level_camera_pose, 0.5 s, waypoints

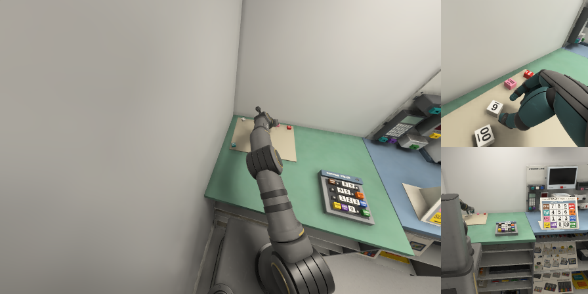R 287 591 663, -6 82 57, 99 0 11, 15, tips 13 19 104, 13 59 105, 5 36 62. Base. Camera 638, 0 77 64, 100 0 0
R572648416494582557599500511015t500500500i500500500m500500500 B500500500

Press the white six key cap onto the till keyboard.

R571652422494582557599500511020t500497500i500503500
